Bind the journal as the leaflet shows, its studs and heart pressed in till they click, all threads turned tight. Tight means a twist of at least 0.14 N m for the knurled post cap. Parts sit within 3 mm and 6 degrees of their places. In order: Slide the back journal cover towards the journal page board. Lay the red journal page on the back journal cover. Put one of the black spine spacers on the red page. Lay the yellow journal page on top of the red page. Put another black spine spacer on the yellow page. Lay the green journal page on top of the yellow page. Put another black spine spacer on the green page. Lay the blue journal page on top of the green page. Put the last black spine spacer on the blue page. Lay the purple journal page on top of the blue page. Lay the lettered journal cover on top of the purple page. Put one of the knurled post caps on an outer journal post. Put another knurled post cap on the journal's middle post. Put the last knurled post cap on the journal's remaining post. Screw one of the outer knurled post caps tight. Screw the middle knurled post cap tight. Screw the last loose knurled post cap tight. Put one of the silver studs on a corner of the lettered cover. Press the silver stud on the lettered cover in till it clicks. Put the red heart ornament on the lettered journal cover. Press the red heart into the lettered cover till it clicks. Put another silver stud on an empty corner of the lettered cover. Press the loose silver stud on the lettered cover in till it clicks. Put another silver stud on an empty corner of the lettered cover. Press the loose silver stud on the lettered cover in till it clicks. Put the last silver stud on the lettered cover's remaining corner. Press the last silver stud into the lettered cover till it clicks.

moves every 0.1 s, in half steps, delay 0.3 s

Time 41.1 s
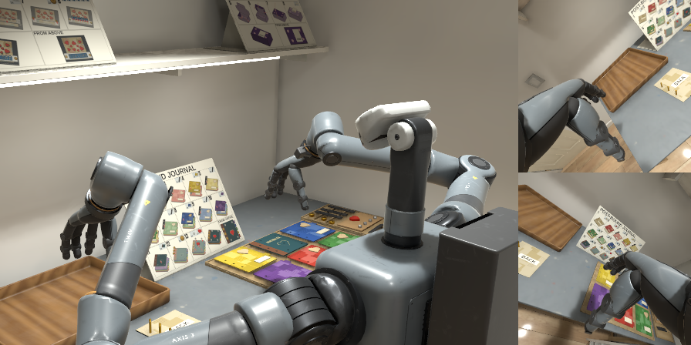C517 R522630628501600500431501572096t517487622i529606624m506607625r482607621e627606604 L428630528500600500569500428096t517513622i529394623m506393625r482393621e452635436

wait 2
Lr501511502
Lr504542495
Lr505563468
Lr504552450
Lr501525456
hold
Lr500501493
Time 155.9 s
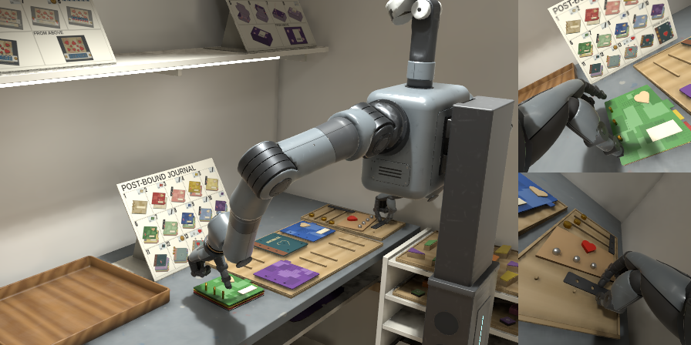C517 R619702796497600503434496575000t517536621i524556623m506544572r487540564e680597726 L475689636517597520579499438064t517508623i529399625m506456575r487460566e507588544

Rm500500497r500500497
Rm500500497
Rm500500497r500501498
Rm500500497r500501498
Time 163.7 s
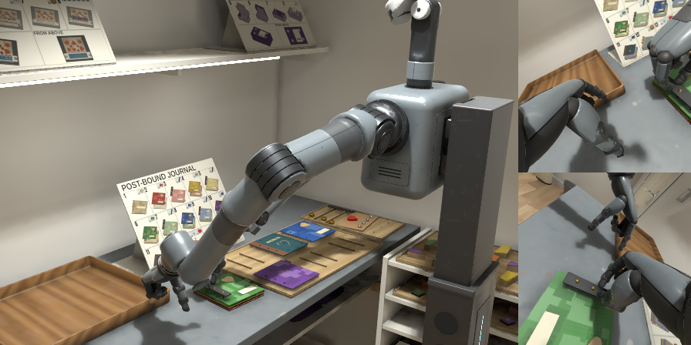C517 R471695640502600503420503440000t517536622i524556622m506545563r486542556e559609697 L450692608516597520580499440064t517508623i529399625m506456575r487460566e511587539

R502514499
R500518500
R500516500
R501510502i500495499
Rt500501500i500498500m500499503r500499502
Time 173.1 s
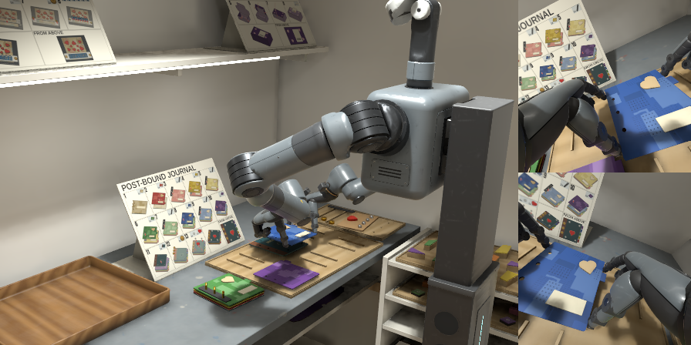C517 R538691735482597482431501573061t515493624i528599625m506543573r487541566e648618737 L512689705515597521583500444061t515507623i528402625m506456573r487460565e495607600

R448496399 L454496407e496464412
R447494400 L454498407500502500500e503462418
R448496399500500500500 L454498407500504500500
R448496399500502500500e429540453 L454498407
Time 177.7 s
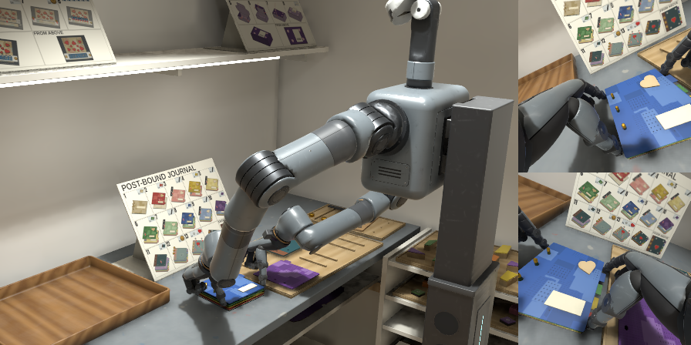C517 R500700662482597483435501576063t516492623i528600625m506543574r487541566e601644698 L472700632518596521579498439063t516507623i528400626m506456574r487460566e506593546

R504490505 L498490497
hold
L500498500
hold
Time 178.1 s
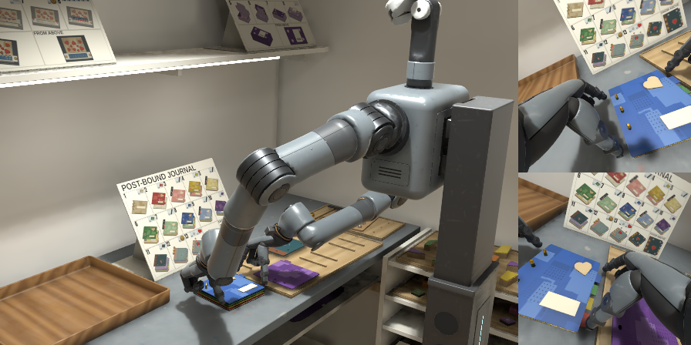C517 R501698663482597483435501576064t517491623i529601625m506543574r487541567e603643701 L471697631518596521579498439064t516509623i528400625m506456575r487460566e507591545

hold
R500492500 L500496500
R500484500t500504500i500497500 L500490500
R505474506499502498500t500510500i499491500 L500480500
R509468516500504497500t500513500i499488500 L501472502
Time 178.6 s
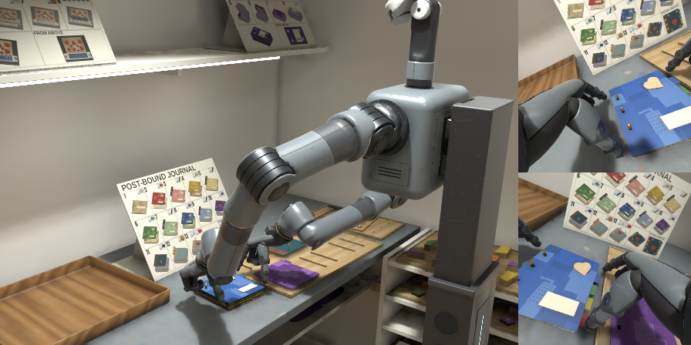C517 R501698663482597483435501576064t517491623i529601625m506543574r487541567e603643701 L471697631518596521579498439064t516509623i528400625m506456575r487460566e507591545

R520466533502508499500t500512500i499489500 L501468502
R530470553502514499500t500512500i499489500 L501470502
R539480571500520497500t500514500i499489500e539500531 L502478499
R547492585501522494500t499513500i499489500e544498535 L500486500
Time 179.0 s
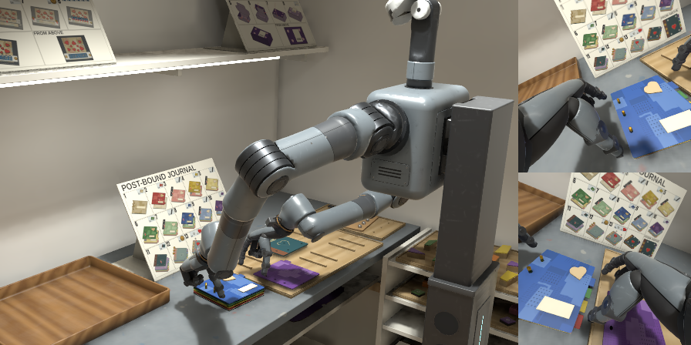C517 R503691667482597483437502578045t517504624i527589625m506543574r487541567e605644703 L471691631518596521579499439064t516509623i528400625m506456575r487460566e506585544

R550496593501524494500t500510500i499489500e550496530 L500494500
R550498593501526494500t500507500i499488500e552496526
R550498593501526494500t500507500i499487500e548494524
R552500591501526494500t500508500i500494500e548494524
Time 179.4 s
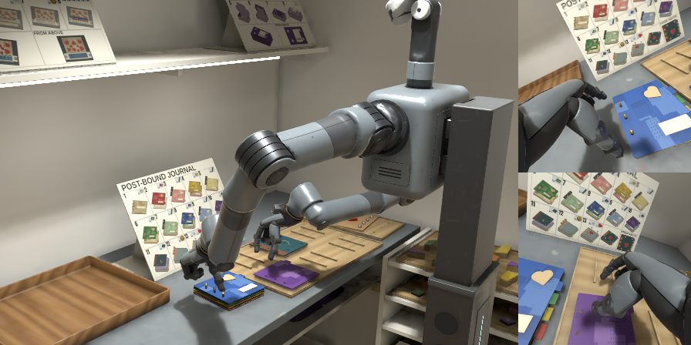C517 R513688684483597486451503587024t517519624i526576625m506543574r487541567e615643709 L470688631518596520579498439064t516509623i528400625m506456575r487460566e506582544

R552500591502526496500t500500499i500497499e547490522
R551498594502524496500t500500499i500497499r500500499e544488522
R551496594501524494500t500501500i500498500r500499500e542488519
R550498593502526493500t500503500e538488517
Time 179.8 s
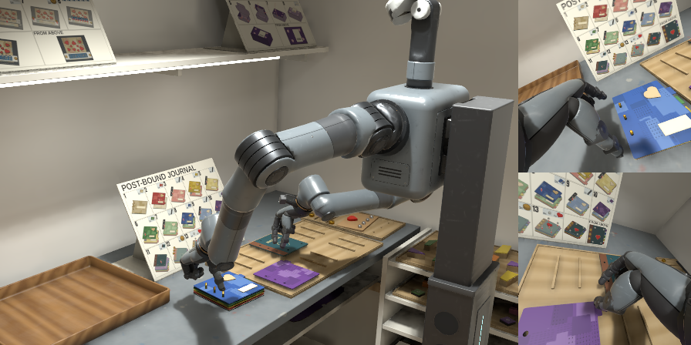C517 R524688704483598490468504595011t517526624i525565625m506543574r487541567e626642714 L471688631518596520579498439064t516509623i528400625m506456575r487460566e506582544

R550498593502526493500t500504500r500500501e535486516
R549498591502524496500t500501500i500498500e534486515
R552498591502526496500r500500499e532486516
R551498594501526494500i500499500r500500499e526484515
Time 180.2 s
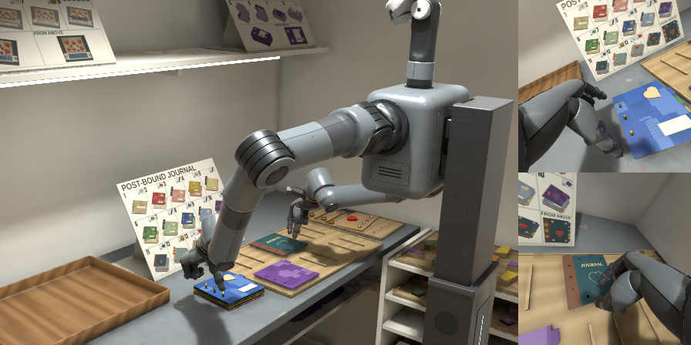C517 R535688725486599493487505599009t517527623i525563625m506543574r487540567e634639718 L471688631518596520579498439064t516509623i528400625m506456575r487460566e506582544

R551498594501524494500t500501500e524484515
R550498593501524494500t500502500i500501500r500500501e521484514
R549498591502526493500e515486514
R550498593504526495500i500501500e512486513
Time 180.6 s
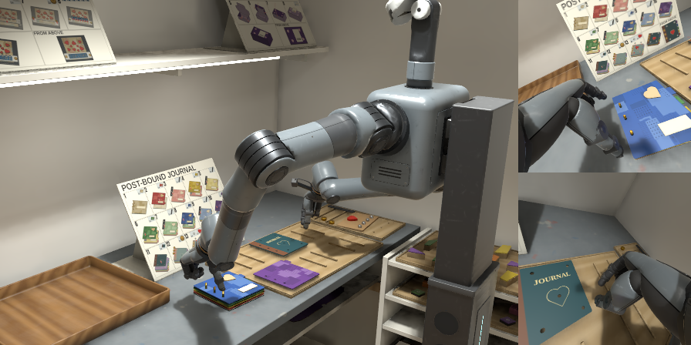C517 R546687745488599496506504600008t517528623i525561625m506543574r487540566e641635722 L471688631518596520579498439064t516509623i528400625m506456575r487460566e506582544

R550498593502526496500e511486514
R551498594501526494500e506486515
R551496594501524494500e502486516
R550496593502524496500e498488517
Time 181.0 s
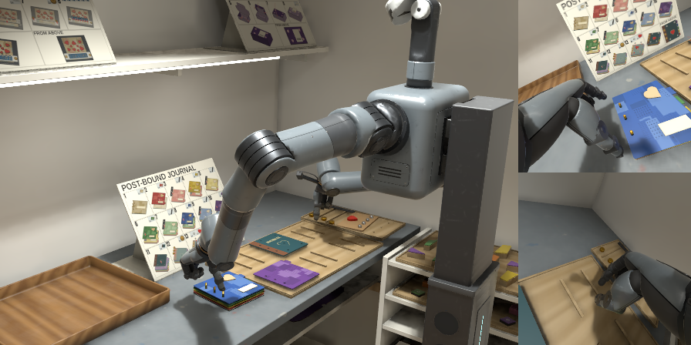C517 R557687765491600499525503597007t517529623i525563625m506543574r487540567e644632725 L471688631518596520579498439064t516509623i528400625m506456575r487460566e506582544

R550498593502526496500e494488519
R550498593502526496500e489486521
R550498593501524494500
R548496594502524493500
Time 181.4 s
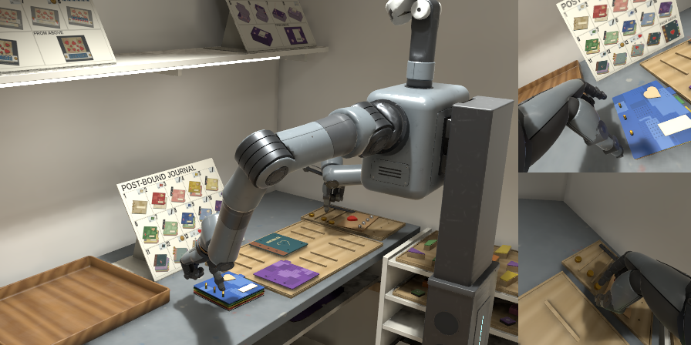C517 R568687785495600501543502590007t517529623i525563625m506543574r487540567e644629728 L471688631518596520579498439064t516509623i528400625m506456575r487460566e506582544

R551498594504526495500
R550498593502524496500
R546500583502522496500
R539504571502520496500e465482524
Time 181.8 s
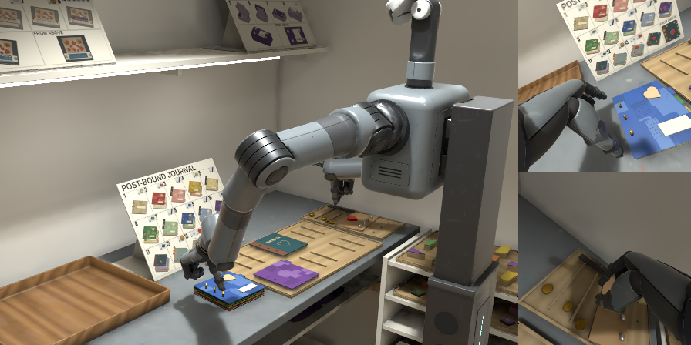C517 R578686803499600502557499582007t517530623i525563625m506543574r487540567e641627732 L471688631518596520579498439064t516509623i528400625m506456575r487460566e506582544

R529510551502514496500
R518512534500508497500
R509512516502504499500
R502508506
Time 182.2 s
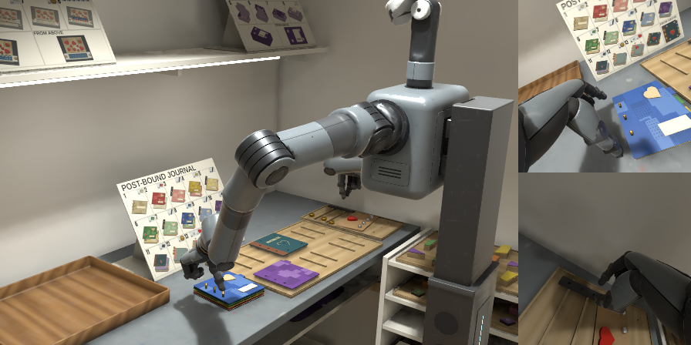C517 R588687821502600502570497571007t517530623i525563625m506543574r487540567e632623738 L471688631518596520579498439064t516509623i528400625m506456575r487460566e506582544

R500506500
R500502500500500500500
R500500500
hold
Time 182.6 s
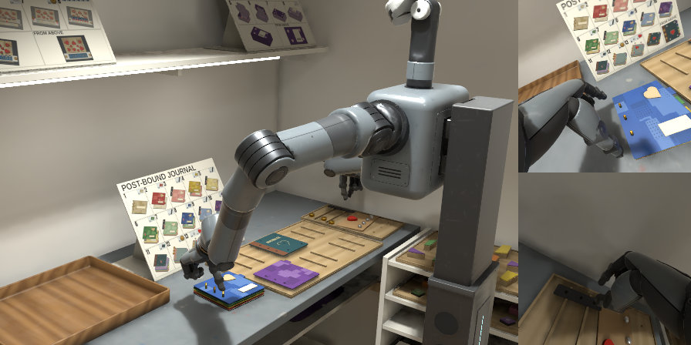C517 R589689824503600503571496570007t517530623i525563625m506543574r487540567e629623738 L471688631518596520579498439064t516509623i528400625m506456575r487460566e506582544

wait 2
R499506498
R495514496
R491524494500502500500
R488532494
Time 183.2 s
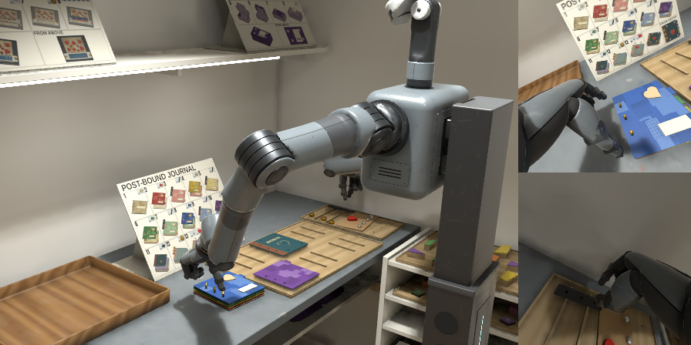C517 R589689824503600503571496570007t517530623i525563625m506543574r487540567e629623738 L471688631518596520579498439064t516509623i528400625m506456575r487460566e506582544

R491534494
R493528498
R496522498
R500518500
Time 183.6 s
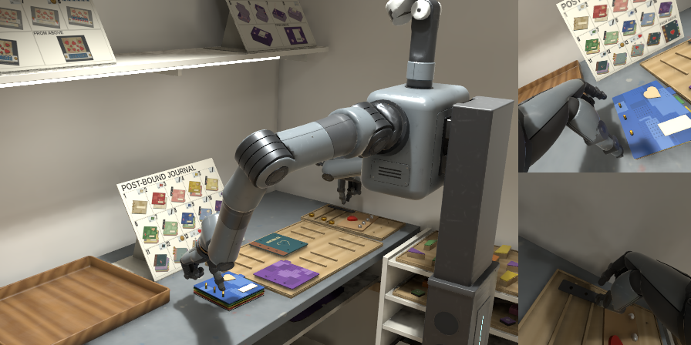C517 R587695822503600502572496569007t517530623i525563625m506543574r487540567e625625737 L471688631518596520579498439064t516509623i528400625m506456575r487460566e506582544

R501514502
R500508500
R499504498
Rt500501501i500497500
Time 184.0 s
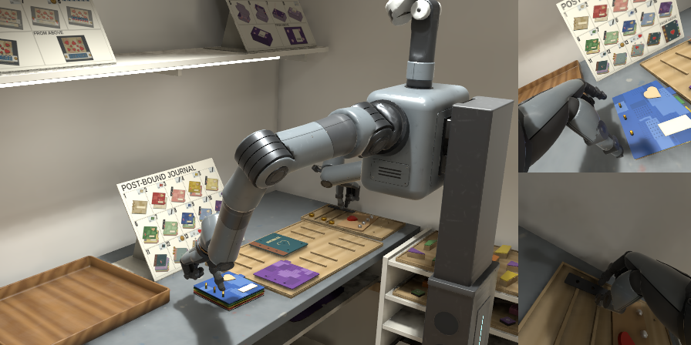C517 R586700822503600503572496569007t517530623i525563625m506543574r487540567e622625736 L471688631518596520579498439064t516509623i528400625m506456575r487460566e506582544

Rt500503501i500494500
Rt500504501
Rt500505500i500499500
Rt501505498i500495498r500500499
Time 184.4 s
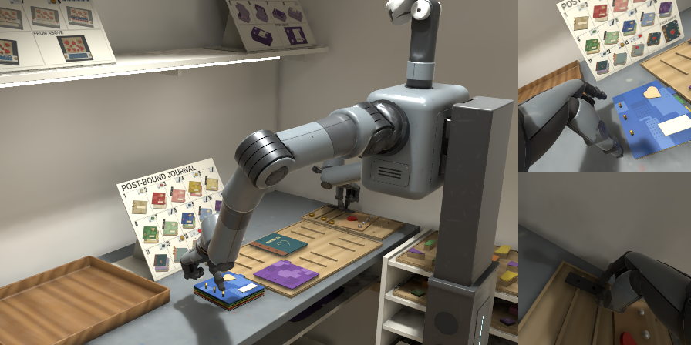C517 R586700822503600503572496569005t517531624i525562625m506543574r487540567e622625736 L471688631518596521579498439064t516509623i528400625m506456575r487460566e506582544

Rt501507497i500493497m500500498r500500497
Rt501509497i499490497m500500497
Rt500508498m500500497r500500497
Rt500507498i499491497m500500497r500500497
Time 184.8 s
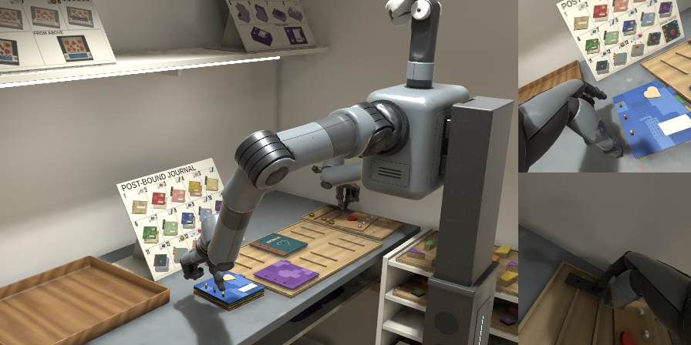C517 R586700822503600503572496569000t517535623i524557624m506543574r487540566e622625736 L471688631518596521579498439064t516509623i528400625m506456575r487460566e506582544

Rt500508498i499490497m500500497r500500497
Rt501509497i499489496m500500497r500500497
hold
Rt501511497i499488495m500500497r500500497
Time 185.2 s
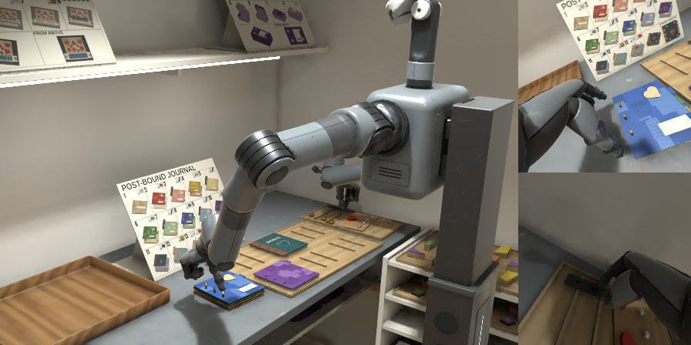C517 R586700822503600503572496569000t517537623i524555625m506544570r487540562e622625736 L471688631518596521579498439064t516509623i528400625m506456575r487460566e506582544

hold
hold
R502504499m500501498r500501499 L494500495
R502500499 L486502485
R502490499 L471504469
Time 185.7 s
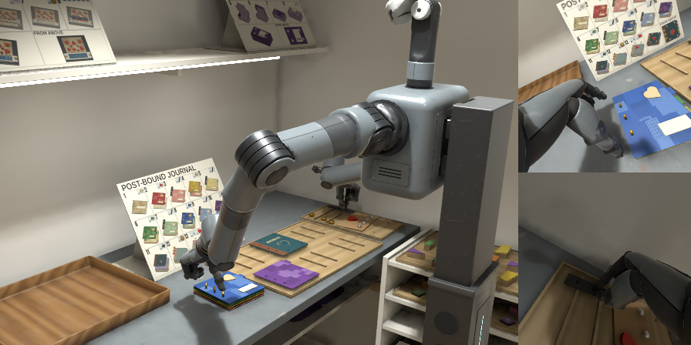C517 R586700822503600503572496569000t517537623i524555625m506544566r487540558e622625736 L471688631518596521579498439064t516509623i528400625m506456575r487460566e506582544

R499478498m500501498r500501499 L461508455
R497464492502498499500 L447508440
R492458483502494499500 L441510432498500501500
R481460469500486500500 L444510437500500503500
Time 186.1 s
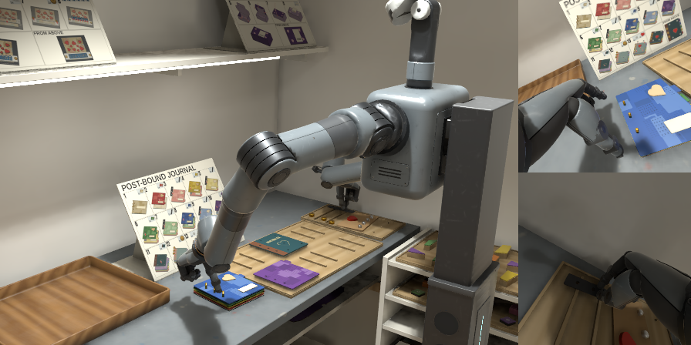C517 R586699822503600503572496569000t517537623i524555625m506545565r487541558e624625737 L466689626518596520579498439064t517509623i528400625m506456575r487460566e508584542

R472470453498478501500e545500493 L453508448
R463482438500470500500e547502489 L465506461
R454494427499466498500e542506486 L479502476
R450498420499464498500 L492502489
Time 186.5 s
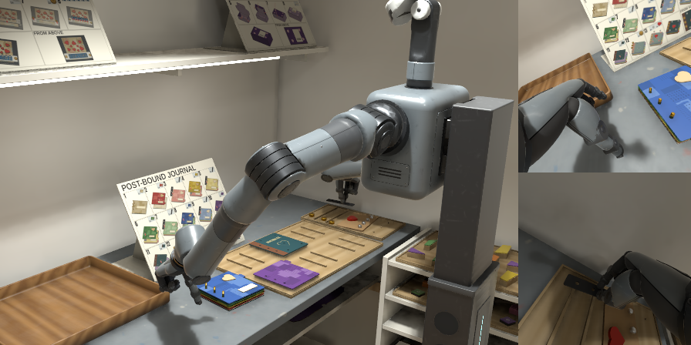C517 R583690817502600504567496575000t517537623i524555625m506545563r487542557e632625736 L454691613517596520579499439064t517509623i528400625m506456575r487460566e512589538

R448500419500462500500
R450500417498462501500
R450500417498462501500
R450500420500462500500e515500494
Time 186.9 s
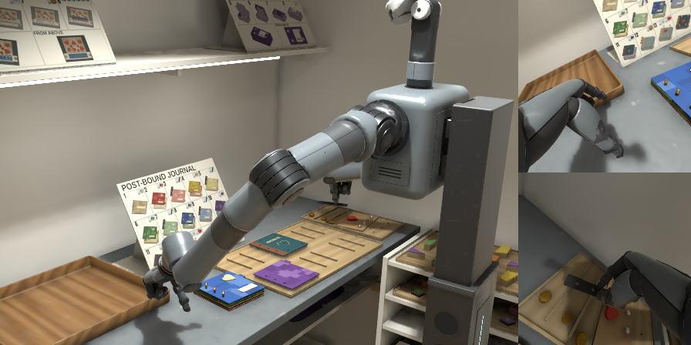C517 R573689802502600504545495589000t517537623i524555625m506545563r487542557e640627732 L450692608517596520579499439064t517509623i528400625m506456575r487460566e513590538

R450500420500462500500e512498496
R450500420499462498500e509500496
R450500417497462500500e504504495
R450500417498462501500e500504497
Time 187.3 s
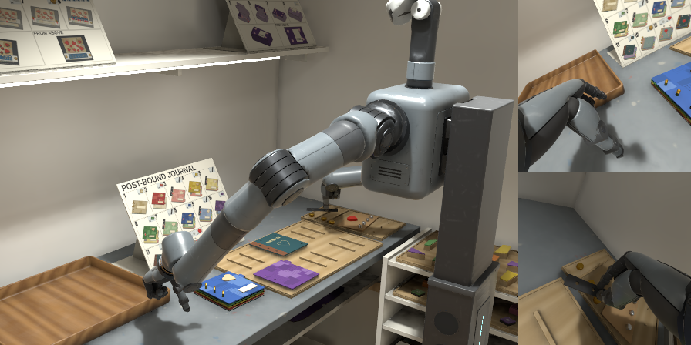C517 R564688786501600505522495598000t517537623i524555625m506545563r487542557e643628730 L450692608517596520580499439064t517509623i528400625m506456575r487460566e513590538

R450500420500462500500
R450500420500462500500
R450500420498462501500
R450500420498462501500e486502501
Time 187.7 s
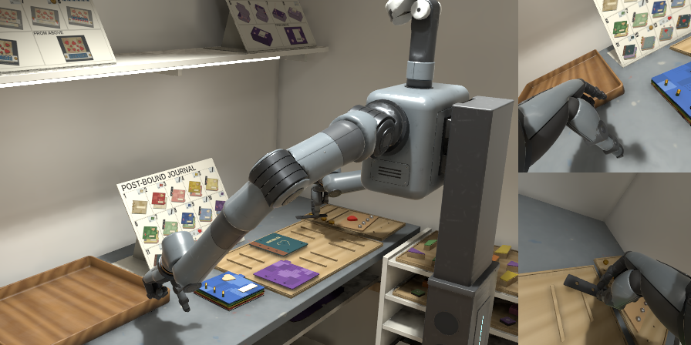C517 R551688766500600505490495599000t517537623i524555625m506545563r487542557e643629729 L450692608517596520580499439064t517509623i528400625m506456575r487460566e513590538

R450498420500462500500
R451498419500462500500
R451500419498462501500 L500500500
R450498420498462501500e471506502
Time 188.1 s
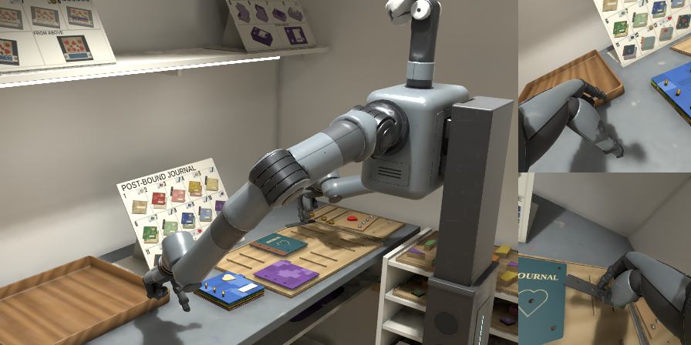C517 R540688749499600504462496592000t517537623i524555625m506545563r487542557e640630729 L450692608517597520580499439064t517509623i528400625m506456575r487460566e513590538

R450498420500462500500e468504504
R450498420500462500500e464504502
R451500422498462501500
R450500420498462501500
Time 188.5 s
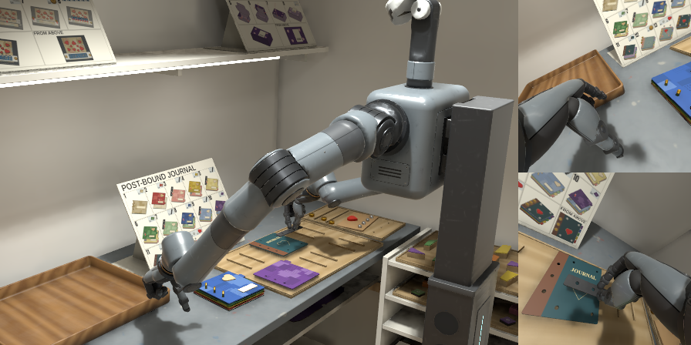C517 R529688732498600504437496578000t517537623i524555625m506545563r487542557e634632729 L450692608517597520580499439064t517509623i528400625m506456575r487460566e513590538

R451498419500462500500
R450498420500462500500
R451498422500462500500e449498499
R450500420498462501500e444496499
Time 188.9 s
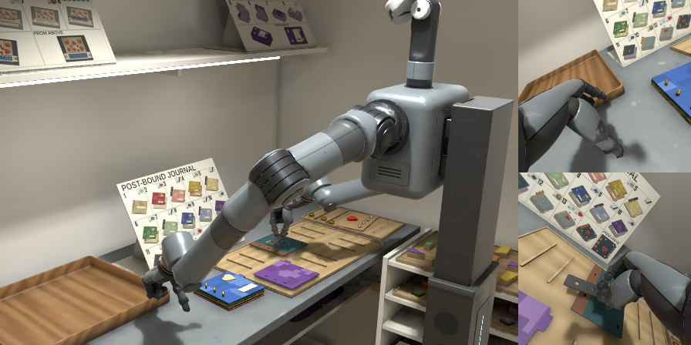C517 R518688714497600503418496557000t517537623i524555625m506545563r487542557e625633728 L450692608517597520580499439064t517509623i528400625m506456575r487460566e513590538

R450498420498462501500
R451498419500462500500
R451498419500462500500
R450500420498462501500
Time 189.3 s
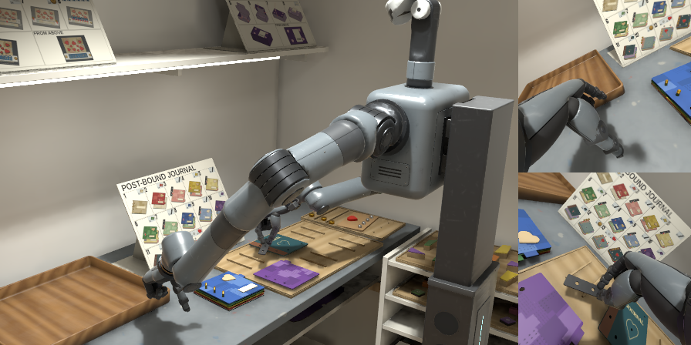C517 R507688696496600502405496531000t517537623i524555625m506545563r487542557e613633727 L450692608517597520580499439064t517509623i528400625m506456575r487460566e513590538

R450498420498462501500
R450498420499462498500e430480483
R450498420500462500500e426474481
R451498422498462501500
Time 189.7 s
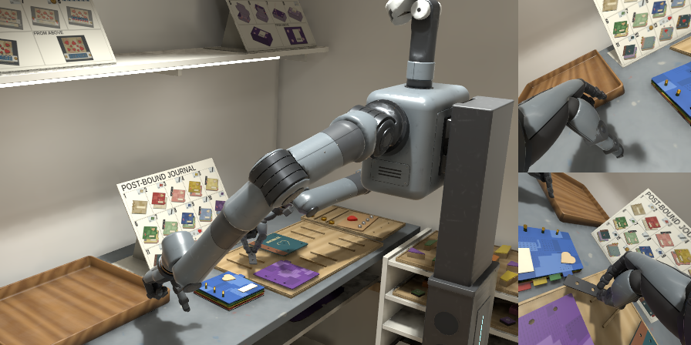C517 R496688679496600501400496502000t517537623i524555625m506545563r487542557e599632723 L450692608517597520580499439064t517509623i528400625m506456575r487460566e513590538

R450498420498462501500
R450498420500462500500
R451498422500462500500
R456502428498466501500
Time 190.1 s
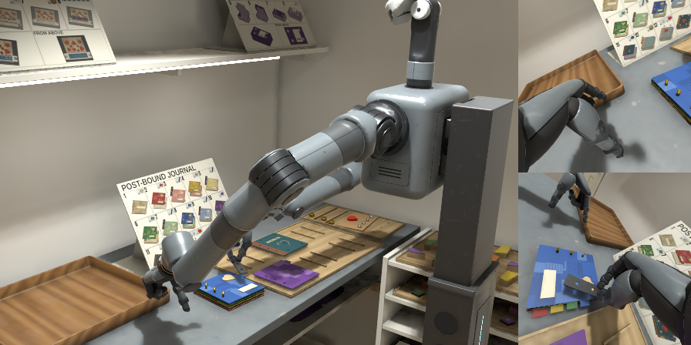C517 R485688662496600499404496474000t517537623i524555625m506545563r487542557e583626717 L450692608517597520580499439064t517509623i528400625m506456575r487460566e513590538

R460506437498472501500
R471510455500478500500
R481512472500486500500
R492510486498494501500
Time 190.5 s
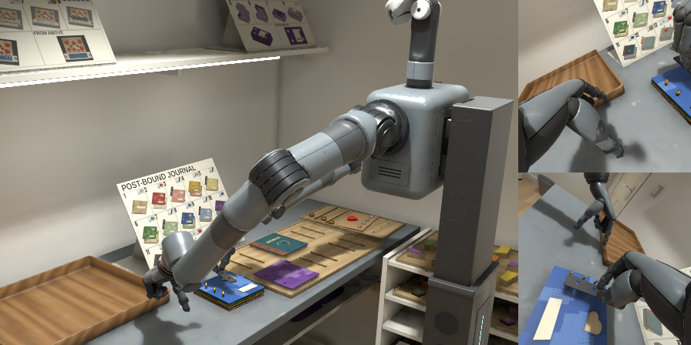C517 R475688645496600499414496449000t517537623i524555625m506545563r487542557e569619705 L450692608517597520580499439064t517509623i528400625m506456575r487460566e513590538

R496508495498498501500
hold
hold
hold
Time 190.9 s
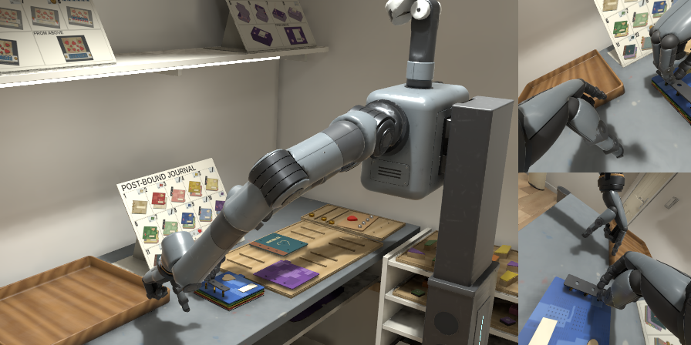C517 R471690640497600498419496442000t517537623i524554625m506545563r487542557e565617700 L450692608517596520580499439064t517509623i528400625m506456575r487460566e513590538

hold
hold
R503502500499500496500e494490502
R504504502498500494500e488484501
R504508502498498494500e489484498
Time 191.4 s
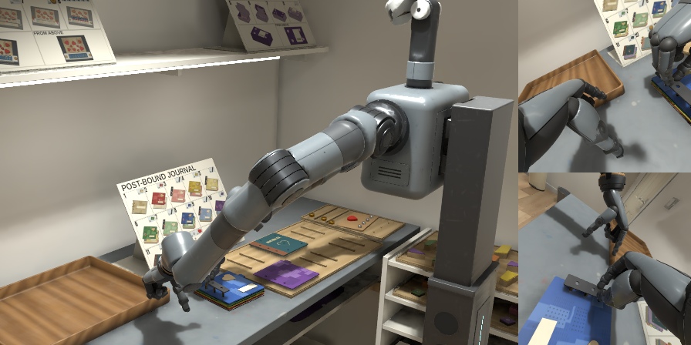C517 R471691640496600498419496441000t517537623i524554625m506545563r487542557e565617700 L450692608517596520580499439064t517509623i528400625m506456575r487460566e513590538

R504510502498498494500e489486496
R503512500499500496500e491490494
R500510500e492492496
R500508500e493492498
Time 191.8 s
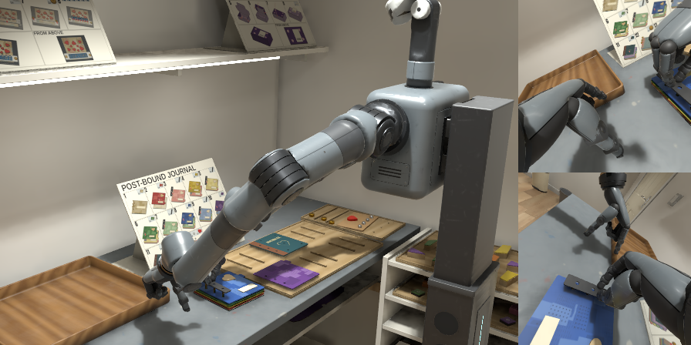C517 R472692640500600497419498441000t517537623i524555625m506545563r487542557e564615700 L450692608517596520580499439064t517509623i528400625m506456575r487460566e513590538

R501504502e494492499
Re497494502
hold
hold
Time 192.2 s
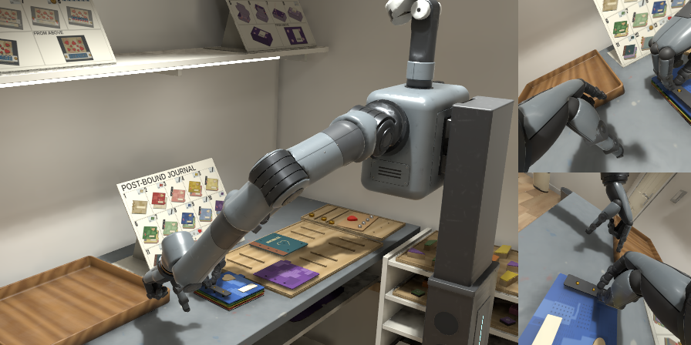C517 R472694640502600496419499441000t516537623i524555625m506545563r487542557e562613699 L450692608517596520580499439064t517509623i528400625m506456575r487460566e513590538

hold
R500506500
R500510500e495496494
R502514499e494492492
R500512500i499489495r500501500e494494492
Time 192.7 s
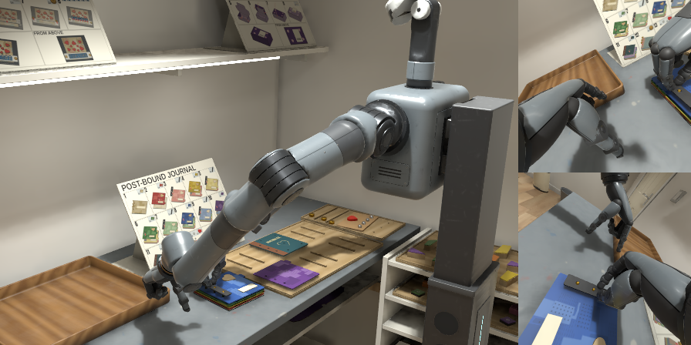C517 R472694640502600497419499441000t516537623i524555625m506545563r487542557e562612699 L450692608517596520580499439064t517509623i528400625m506456575r487460566e513590538

R500508500t501506498i499494497m500499503r500500502
Rt501497499i501504499m500500506r500499505
Rt500491500i501510500m500498508r500500507
Rt500490501i501511501m500500506r500498507
